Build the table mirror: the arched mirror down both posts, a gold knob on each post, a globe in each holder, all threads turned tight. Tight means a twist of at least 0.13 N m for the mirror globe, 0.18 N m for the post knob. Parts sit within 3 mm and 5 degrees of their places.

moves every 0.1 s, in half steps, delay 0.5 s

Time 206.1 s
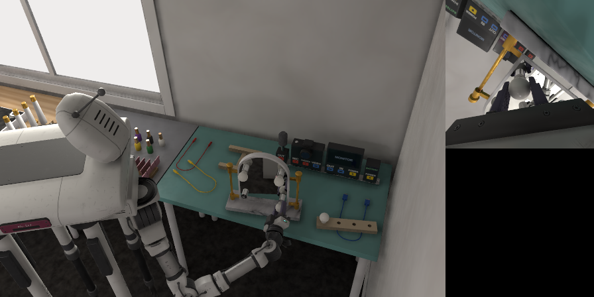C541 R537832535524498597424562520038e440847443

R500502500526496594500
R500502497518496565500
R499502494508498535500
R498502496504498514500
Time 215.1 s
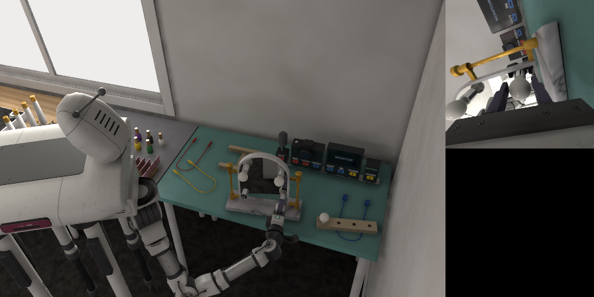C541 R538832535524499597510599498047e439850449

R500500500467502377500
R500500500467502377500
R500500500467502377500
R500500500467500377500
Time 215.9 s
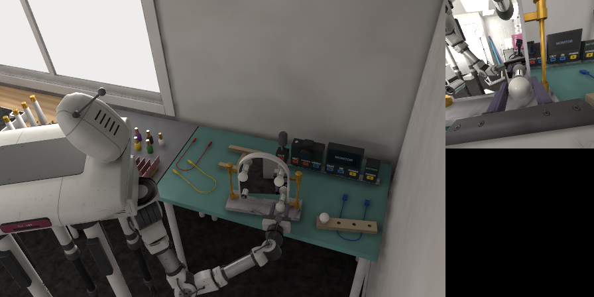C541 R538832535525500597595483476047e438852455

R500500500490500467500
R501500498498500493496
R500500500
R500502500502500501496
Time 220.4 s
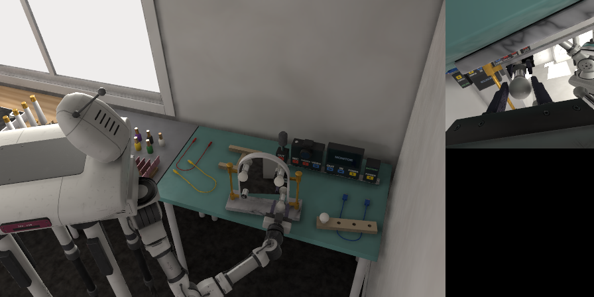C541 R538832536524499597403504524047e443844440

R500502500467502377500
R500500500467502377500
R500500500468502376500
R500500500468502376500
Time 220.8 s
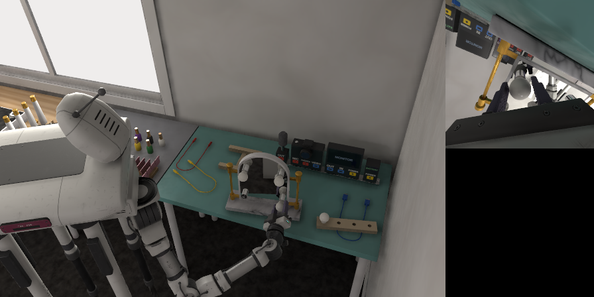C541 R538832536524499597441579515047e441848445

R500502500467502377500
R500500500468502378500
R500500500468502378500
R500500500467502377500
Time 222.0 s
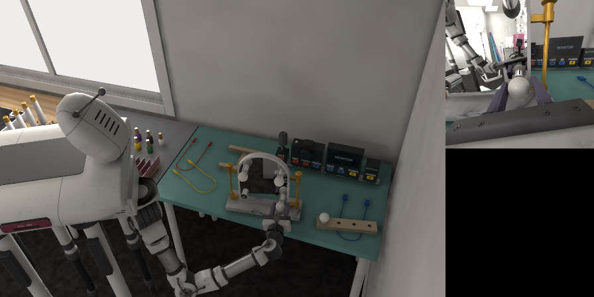C541 R538832536524500597590462477047e438852455

R500500500492500468500
hold
R500500500500500500496
R500500500500500500500
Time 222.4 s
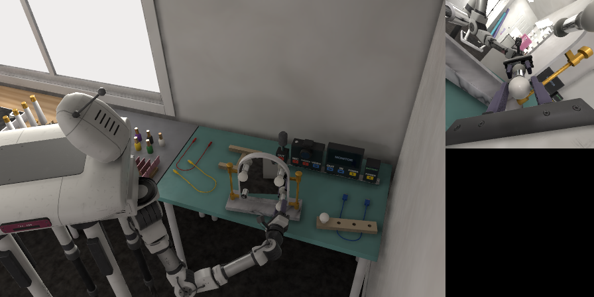C541 R538832536524500597531405492047e438853457

R500502500500500500496
hold
R500502500501500508496
R500502500511500547500
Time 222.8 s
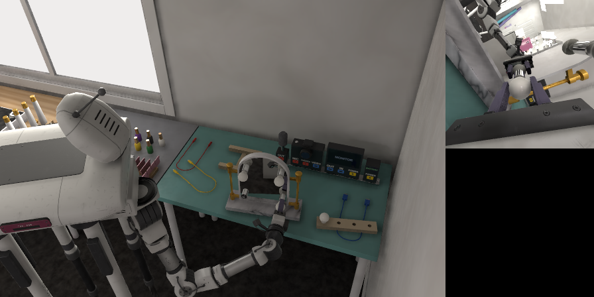C541 R538832536524499597517402495039e438853458

R500502500524498590500
R500500500531498616500
R500500500533498623500e503496487
R500500500533498623500
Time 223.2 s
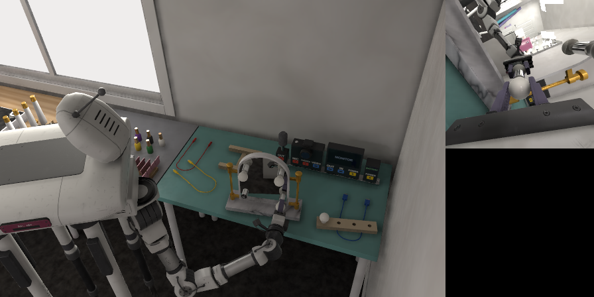C541 R538832536524499597518402495038e438853458

R500500500533498623500
R500500500533498623500
R500500500533496623500
R501500498533496623500
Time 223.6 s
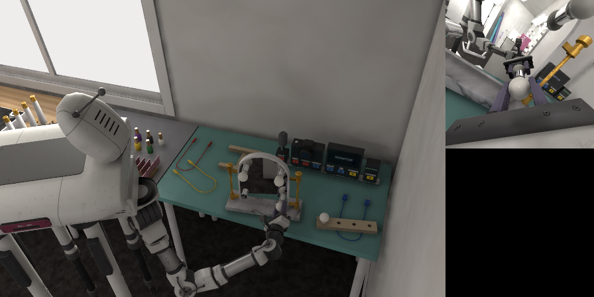C541 R538832536525499597577439480038e438853457

R501500498533496623500
R501500498533498623500
R501500498535498621500e506492479
R501500498535498621500
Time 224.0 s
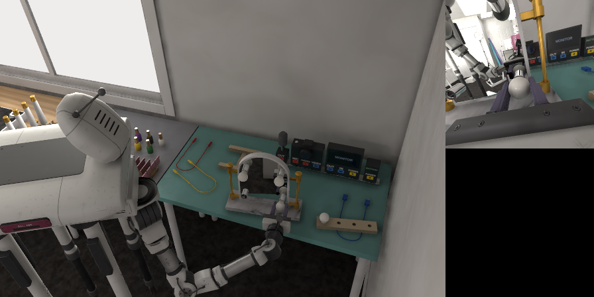C541 R538832536525499597595521476038e438852455

R501500498535498621500
R501500498535498624500
R501500498535498624500
R501500498535498624500
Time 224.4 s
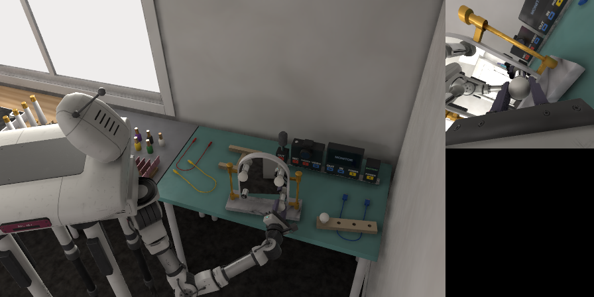C541 R538832536525500597546588489038e439851452

R500500500535498624500
R500498500535498624500
R500498500533498623500
R500498500530498605500
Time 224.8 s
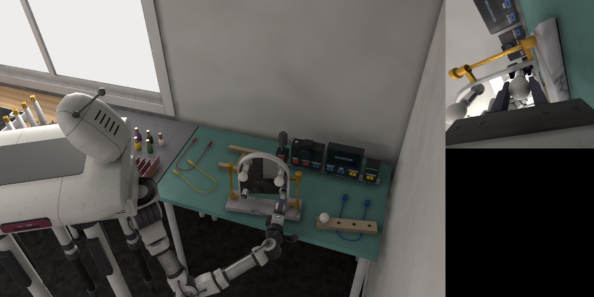C541 R538832536525500597475597507039e440850449

R500498500525498585500
R501500498517500562500
R501500498512500543500
R500500500507500523500
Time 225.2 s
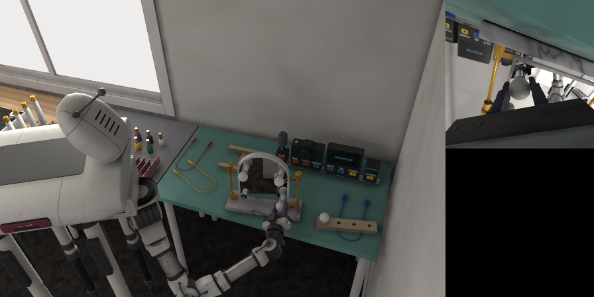C541 R538832536524500597412543522038e441847444

Re499502504
hold
hold
hold
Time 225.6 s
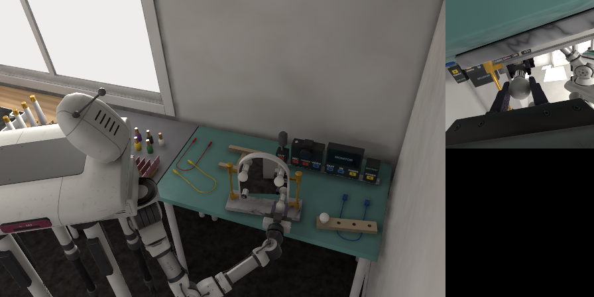C541 R538832536524500597404489524038e443844439

R500500500500500500512
hold
hold
hold
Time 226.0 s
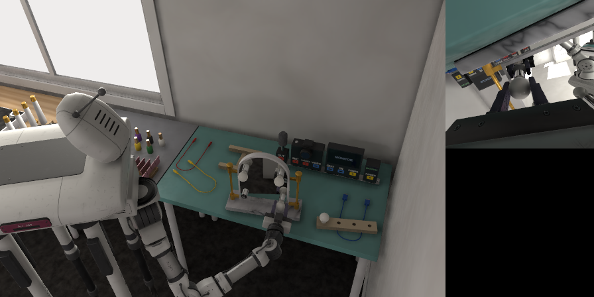C541 R538832536524499597404483524038e443844439

R497500488
R493500467498500499500
R494500447489498491504
R497502439478492480500
R512504446462482465500
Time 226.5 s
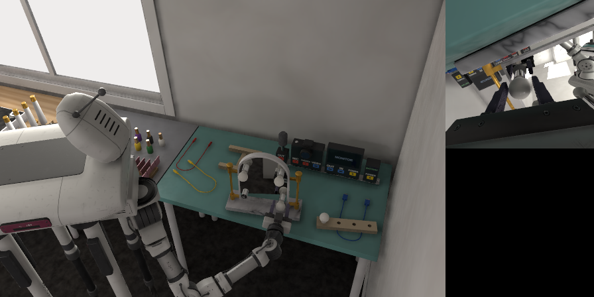C541 R538832536524499597404483524050e443844439

R532506459447474451500
R550504478437466441500
R563506491433460437500
R568506500433454437500
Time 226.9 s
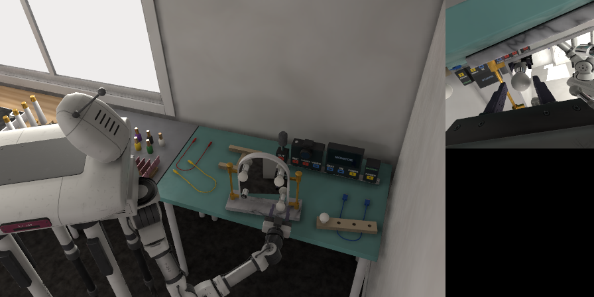C541 R537832527522505597403491523054e441842434

R570506504434448438500
R569506506436442442500
R569502506438436443500
R569496503440432447500
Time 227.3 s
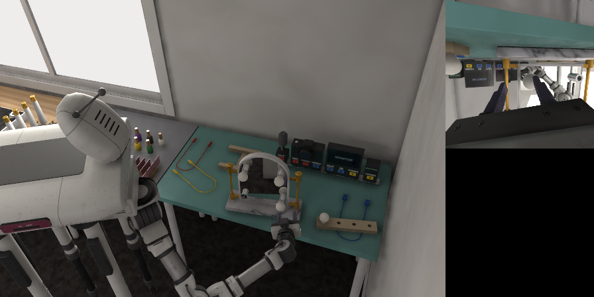C541 R545833521509537593405532496054e460824426

R567490502440426450500
R567486499439422457500
R565484498438420462500
R561488497442424470500
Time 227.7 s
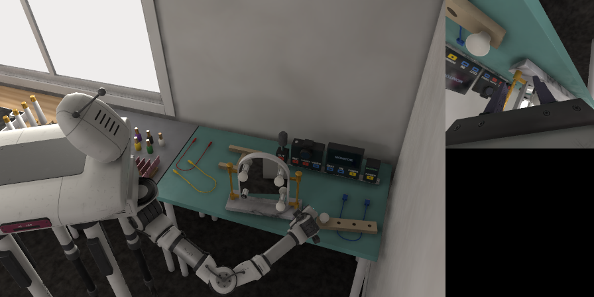C541 R560834522498572570437553444054e483800434

R552496495447430476500
R538506494457442487500
R523514493469460494500
R512514494481478498500
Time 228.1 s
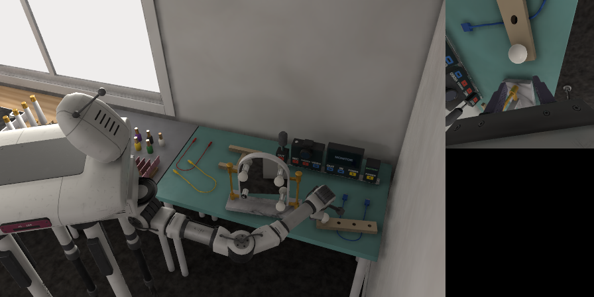C541 R571831522496592538485537408054e495784449

R505510497491490498500
hold
hold
hold
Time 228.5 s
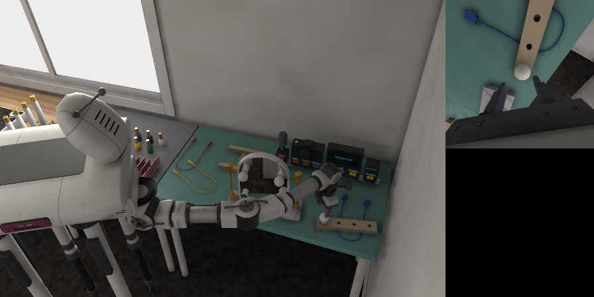C541 R581830522499600503534503406054e502772477

hold
R500522500
R500544500
R500560500
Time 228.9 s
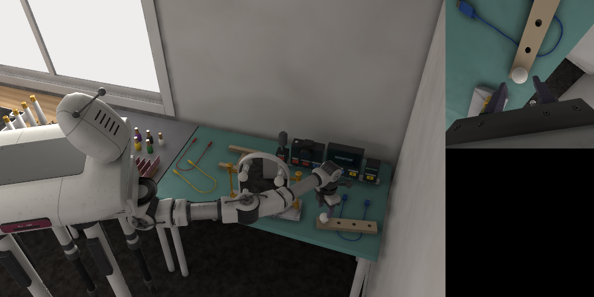C541 R582831521500600499538499408054e502772479

R500558500
R500546500
R500532500
R501514498
R500506500
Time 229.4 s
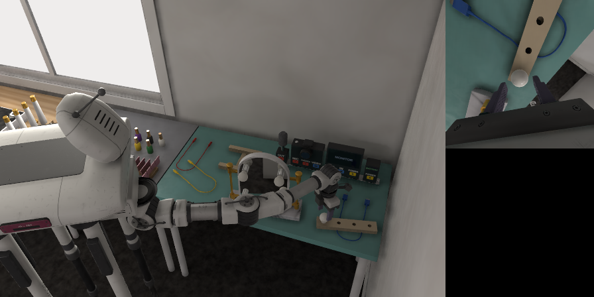C541 R582838521500600499538500408054e501775480

hold
R500500500500500500496
hold
hold
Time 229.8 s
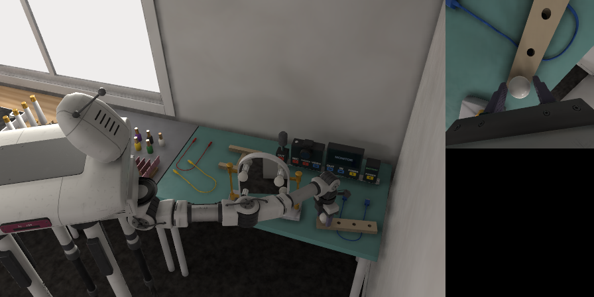C541 R582845521500600499538500408054e501778481

R500500500500500500496
hold
R500500500500500500496
hold
R500500500500500500496
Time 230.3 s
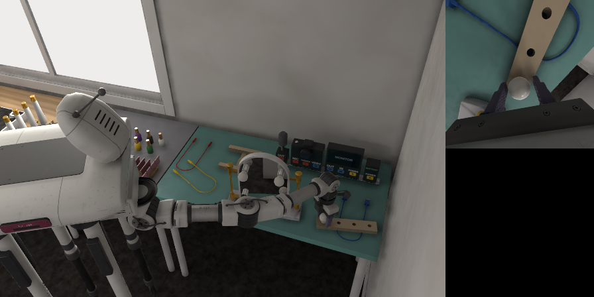C541 R582845521500600499538500408050e501779481

hold
R500500500500500500496
hold
R500500500500500500496
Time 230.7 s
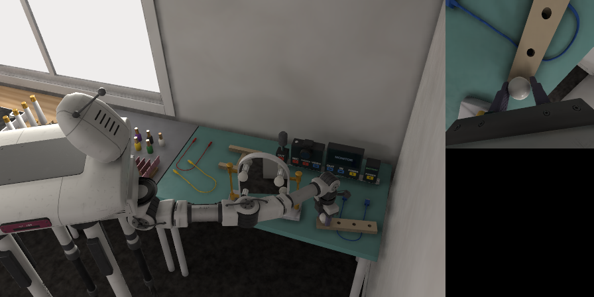C541 R582845521500600499538500408042e501779481

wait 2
R497476500504496498500
R496456499507488495500
R485444496513472487500
R471452495518456481500
R456466488521444473500e471512353
R444482487523438467500
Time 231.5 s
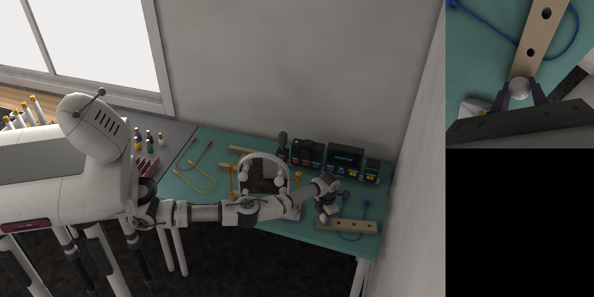C541 R582845521500600499538500408038e501779481

R434494487524434460500
R419500487521424450500
R401506486518414438500
R392512489512410430500
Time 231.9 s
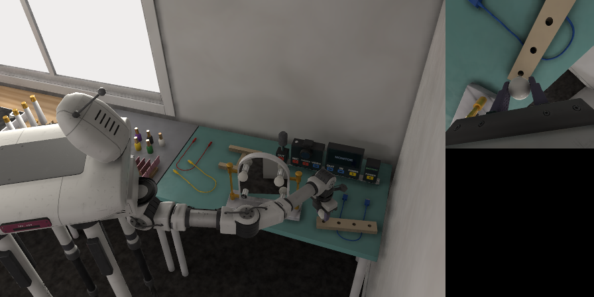C541 R578835520509599509558502418038e499776457

R392512494504410424500
R396512503496414421500
R401510506490418416500
R406508510485422412500
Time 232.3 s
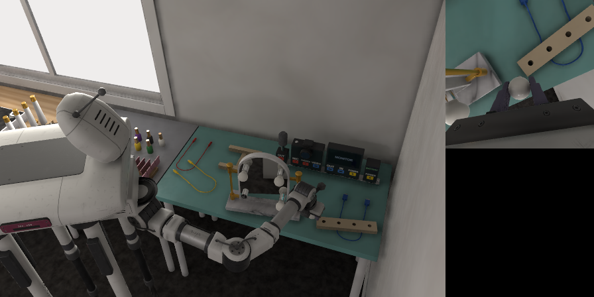C541 R564835517527591532588489455038e484785428

R408504514483426408500
R410500518482430407500
R408496520481436404500
R407492524484440401500
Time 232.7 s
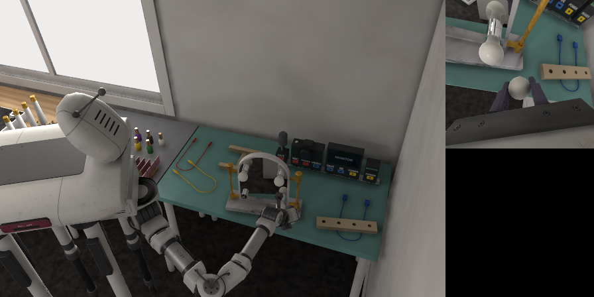C541 R543837516543571556582443510038e461796409

R406488526488440399500
R408484530492444397500
R411482532497448396500e492492494
R425482538502456400500e513502505
